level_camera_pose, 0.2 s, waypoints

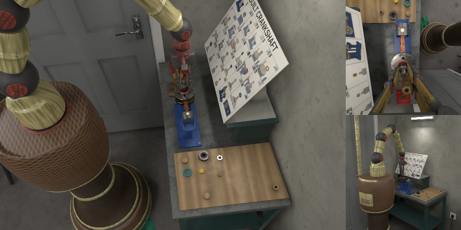R -13 850 764, -1 100 -1, -99 -1 -11, 24. Base. Camera 1096, -6 82 57, 100 7 0
R497713441499600499401499489024 B500500500

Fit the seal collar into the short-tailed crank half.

R497715441499600500401499488019 B501500500
